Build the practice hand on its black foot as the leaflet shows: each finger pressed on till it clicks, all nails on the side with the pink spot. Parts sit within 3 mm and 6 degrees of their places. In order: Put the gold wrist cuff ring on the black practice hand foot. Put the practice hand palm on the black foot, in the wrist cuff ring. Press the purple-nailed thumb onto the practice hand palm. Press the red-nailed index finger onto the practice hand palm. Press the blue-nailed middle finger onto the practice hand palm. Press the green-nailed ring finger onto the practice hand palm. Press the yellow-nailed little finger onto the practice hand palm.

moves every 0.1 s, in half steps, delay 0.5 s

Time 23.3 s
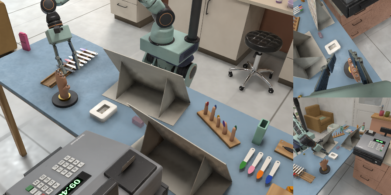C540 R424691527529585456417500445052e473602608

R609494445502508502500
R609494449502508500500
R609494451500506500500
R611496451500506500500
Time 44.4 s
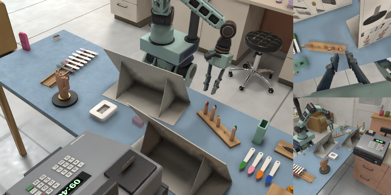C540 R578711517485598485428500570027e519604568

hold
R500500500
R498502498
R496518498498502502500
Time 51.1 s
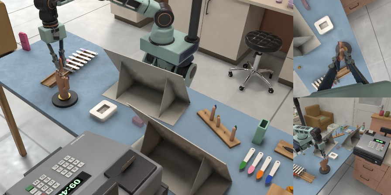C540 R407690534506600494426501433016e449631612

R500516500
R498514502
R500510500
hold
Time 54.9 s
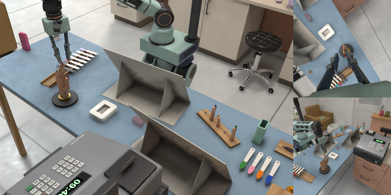C540 R418676530505600493413501452028e454621612

R621488484496534498500
R621490484496530496500
R621490484496528496500
R621494482496528498500
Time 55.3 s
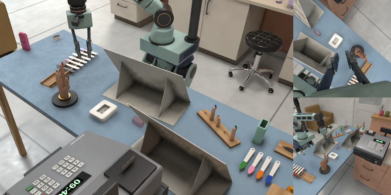C540 R444670526502599490402500479028e463609617

R623496484494526498500e548468497
R625498486492524499500e538478496
R622500488492522499500e529484490
R619502486492518501500e531486484
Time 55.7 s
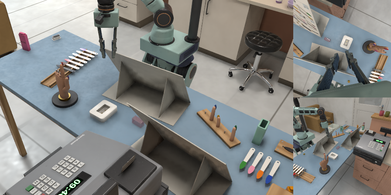C540 R470667522500599487400500503028e475599619

R619506486492514501500
R622510488490510501500e539484480
R622514488488508501500e539486478
R618520489486504503500e553484481
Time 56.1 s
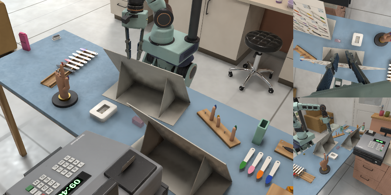C540 R494667519496598483402500520028e483593618

R620526488484498503500e567480484
R620536490482492503500e571482487
R612546493482488503500e569486488
R604558495480484503500e561490486
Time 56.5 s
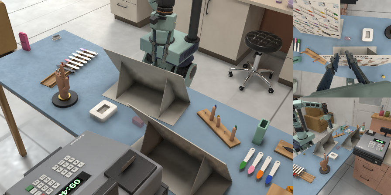C540 R523669516492597475405500531028e495589613

R596570496476478504500e545498475
R580586497474472504500e526506462
R566596500476470502500e519512451
R556596500478470499500e518518441
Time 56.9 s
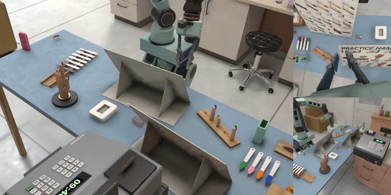C540 R549677514490592463404500527028e511585609

R548592499480472499500e514526429
R538594498482472499500e500540408
R532598496482472497500e485562387
R528594494484474497500e478580379
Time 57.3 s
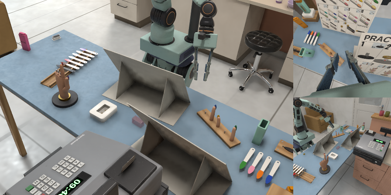C540 R565692513493585448401499511028e517585604

R524580492488480497500e479580397
R516556493490486497500
R506530498
hold
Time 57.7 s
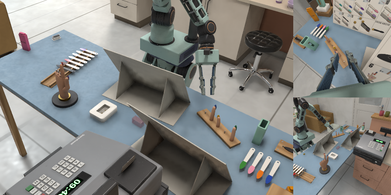C540 R576715513507576435401499488028e519595581

hold
hold
hold
R498500498
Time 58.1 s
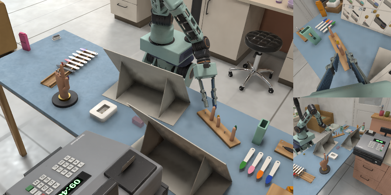C540 R580727512516571431403500477028e516608565

R496502498
hold
R500500500
hold
hold
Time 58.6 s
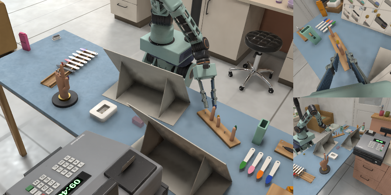C540 R580727512516571431403500477028e515608565

R503508490500498502500
R507518478500494502500
R508524473502494502500
R506522476
R507520482500498500500
R505514486
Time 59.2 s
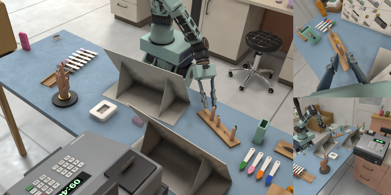C540 R580728512516571431403500477028e515609564

R501508492
hold
hold
R500500500500500500480
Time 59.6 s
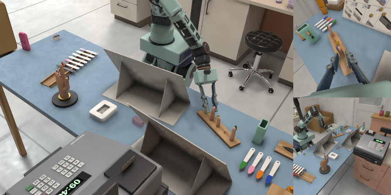C540 R581732507517572432403499474028e515612561

hold
hold
hold
hold
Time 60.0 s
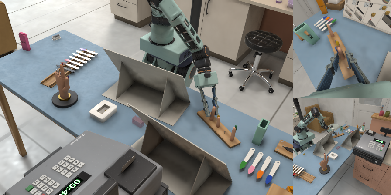C540 R582734505518571432404499474028e515615558

hold
hold
hold
R502500502
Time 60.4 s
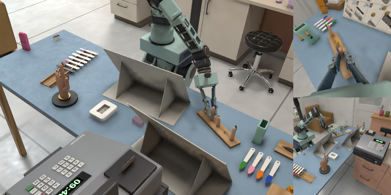C540 R582734505518571432404499474016e515615558

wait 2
R500480500
R500456498
R495430490
R491412479
R480398471500496500500
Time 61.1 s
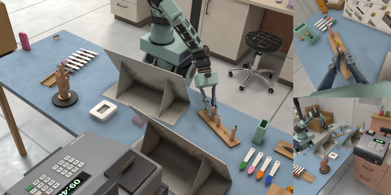C540 R582734505518571432404499474016e516615558

R468392468498492498500
R452392469498490498500
R436400472498490500500
R424410473496488500500
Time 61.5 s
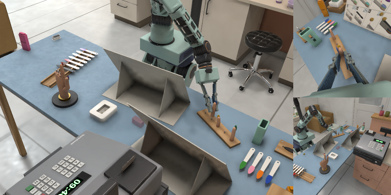C540 R582726504518571432404499474016e515607565

R414420475496488498500
R405432480498490498500
R397438484498490500500
R393448489498488500500
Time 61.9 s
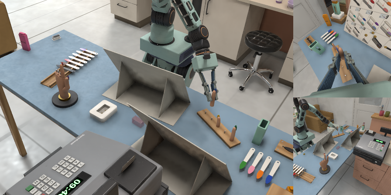C540 R572700497522571433405500468016e517588595

R385454493500490500500
R386460501500490500500
R384464509498492500500
R383472519498494500500
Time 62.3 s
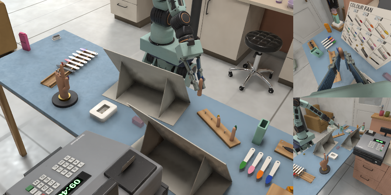C540 R553683492528569434408500461016e519583610

R383478525500494500500
R386484529500494500500
R384490535502496500500
R386494541502496500500
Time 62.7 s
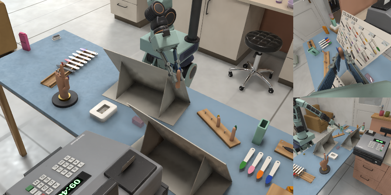C540 R528673492534569436412500453016e517583613

R387496545
R389502549
R391506551502500502500
R393508555
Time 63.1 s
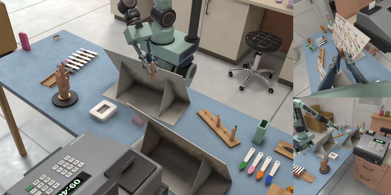C540 R502669498537568437414500450016e511584614

R394510559
R394512563502502502500
R396516563
R398518563
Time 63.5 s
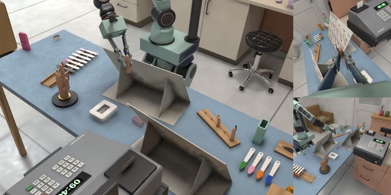C540 R477668509538569438414500448015e502586615

R396520563502502500500
R394522561502502502500
R395524557502502502500
R393528551
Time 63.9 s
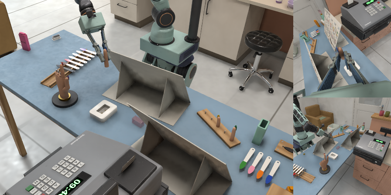C540 R454671522537570439414500449015e492589616

R392534543
R393542527
R398548510500502502500
R425546489
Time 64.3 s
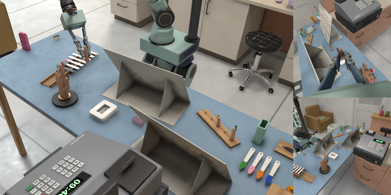C540 R431675536536571439414500449015e478597617

R454536477
R481518479
R495504490
hold
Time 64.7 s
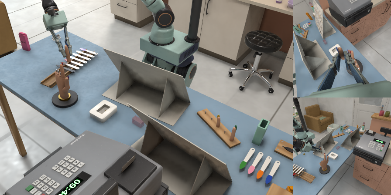C540 R411682544536571440414501450015e465608617

hold
R514508495498502502500
R526516492496502504500
R520516495
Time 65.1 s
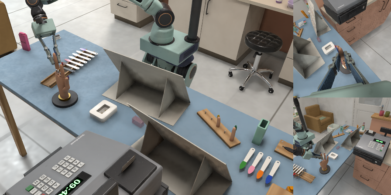C540 R399690541535572440413501450015e455619613

R506516498
R500516498
R500516500
R500510500
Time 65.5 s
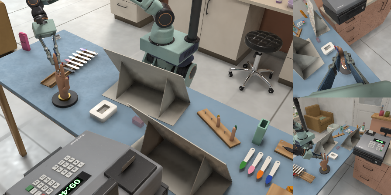C540 R401691540534571438413499451015e458616614

hold
hold
hold
R500506500
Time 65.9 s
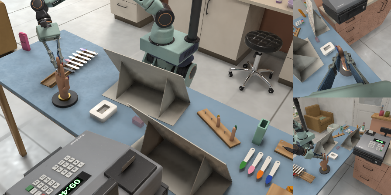C540 R403695540533571438413498451015e457616614

R500514500
R500516500
R500512500
R500510502
hold
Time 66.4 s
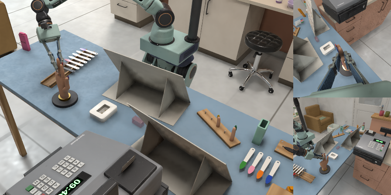C540 R403695540533571438413498451015e457617614

hold
R500504500
R500498500
R500496502
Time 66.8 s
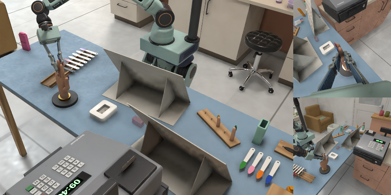C540 R403697540533571438413497451015e457617614

R500494502
hold
hold
hold
R500500500
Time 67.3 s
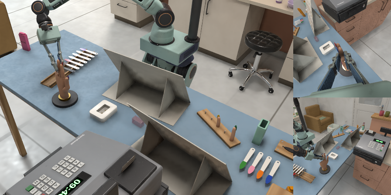C540 R403697540533571438413498451015e457617614

R500502500498500500514
R500502500500500500512
R500502500500500500500
R500502500
hold
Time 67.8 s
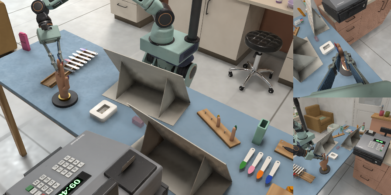C540 R403697540533571438413498451015e457617614

hold
hold
R493478512
R490454525
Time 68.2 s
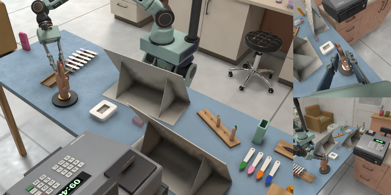C540 R403697540533571438413497451028e457617614

R494426528502502502500
R507408520506504502500
R540408493508506503500
R570424467508506503500
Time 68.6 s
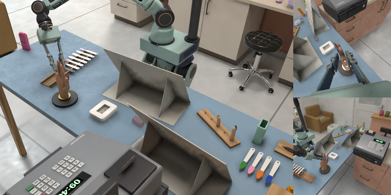C540 R402696541533571438413498451028e457617615

R589448448508506503500
R596468438508506501500
R600484432506506502500
R600492430506504502500
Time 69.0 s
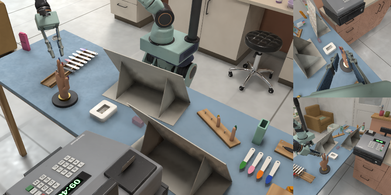C540 R405678544530574439411498454028e465607616

R602498431506504502500
R600502434504506502500
R602504437504506500500
R604506439504506500500
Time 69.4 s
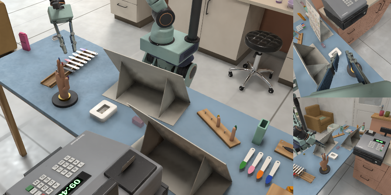C540 R425670531525578442409498458028e483594613

R606508441502506500500
R607510445502506500500
R609512451500504500500
R611512453500504500500
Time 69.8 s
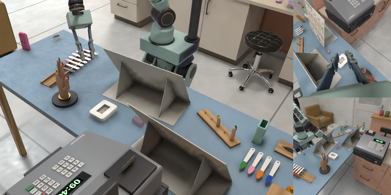C540 R447670516521580444407498462028e496588610

R613514457498506498500
R614516461496506498500
R614518465496504498500
R616518467496504496500
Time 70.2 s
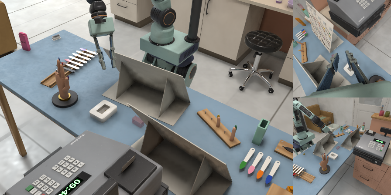C540 R467672505519581445406499466028e504586610

R614520471494504496500
R615522475492504497500
R619524478492504497500
R617526481492504497500
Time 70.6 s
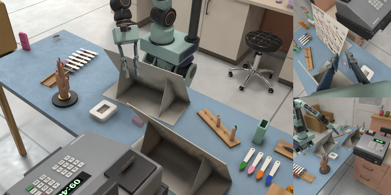C540 R495675495517580442405499470028e514584610

R617526483490504497500
R617528487490504497500
R614530489490502497500
R612534489490502495500
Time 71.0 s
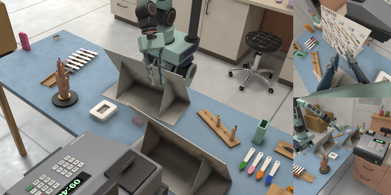C540 R521680489517576438404499473028e519583609

R610542489490502495500
R610548489488504497500
R606558489488504497500
R602566492490502497500
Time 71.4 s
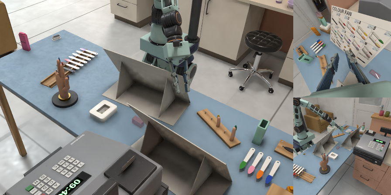C540 R546687485516571432403499476028e524584603

R594572490490502497500
R590578492490502497500
R582586493492502497500
R570592494494500498500
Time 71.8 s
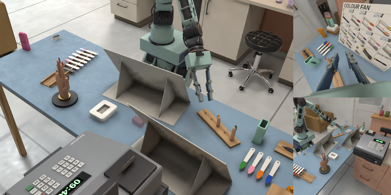C540 R570698483516564425402500479028e531589590

R552580497e540566439
R534558498e532548462
R516530499
hold
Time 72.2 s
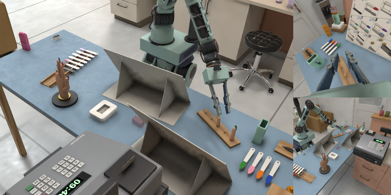C540 R589715481516559421402500480028e540602571

hold
hold
R499512486500496500500
R496524474500492502500
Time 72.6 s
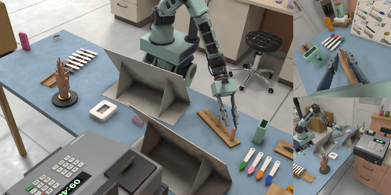C540 R598727481516558420402500480028e546612563

R498530470502492502500
R502528474
R505520482
R503514488
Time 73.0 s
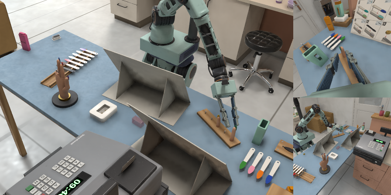C540 R598729480517557420402500479028e546614561

hold
R500502498
hold
R500500500500500500480
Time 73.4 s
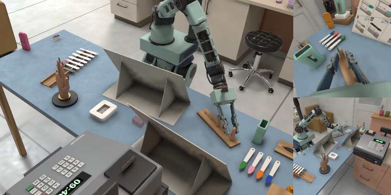C540 R598735474520558421403499475028e545619556

hold
hold
hold
hold
hold
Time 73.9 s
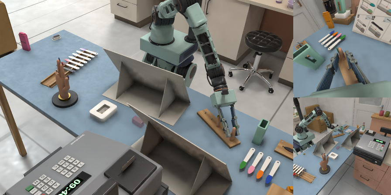C540 R598735473520558421403499475028e545620556

hold
hold
R500480500
R500458500
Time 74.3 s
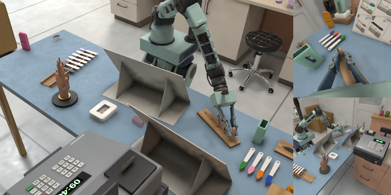C540 R598736473520558421403499475016e545620556

R494432502502500500500
R486416505504498502500
R470404508508496501500e483422573
R454400509508498501500
R437404512508498501500
R421412515510496503500
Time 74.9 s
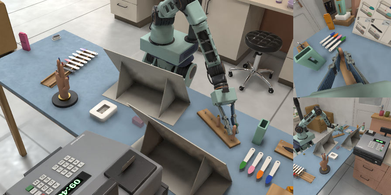C540 R598729473520558421403499475016e544614560

R411426518510496503500
R405434518508496501500
R397444519508498501500
R391450519508498503500
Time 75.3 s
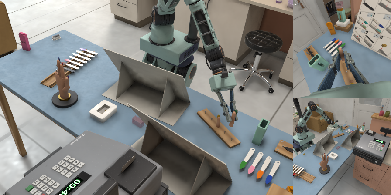C540 R590708475521562425404500473016e539597577

R389456523508496503500
R387462523506496504500
R385464525506496504500
R388468529506498502500
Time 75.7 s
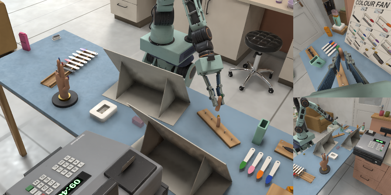C540 R571692479522568430404500471016e531588594

R388472531506498502500
R388474533504496502500
R386476537504496502500
R388478539502496502500
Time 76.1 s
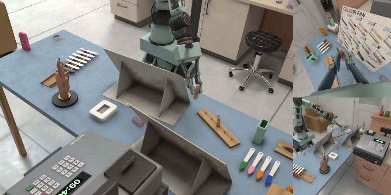C540 R547682484522572434405500468016e525584606

R388482541502496502500
R387486543502496502500
R389488547
R391490549500496500500
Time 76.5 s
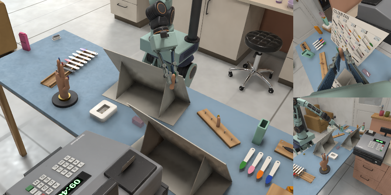C540 R523676492524574437406501466016e523582613

R391494551498496500500
R391496551498496500500
R393498553498496498500
R395500555498496498500
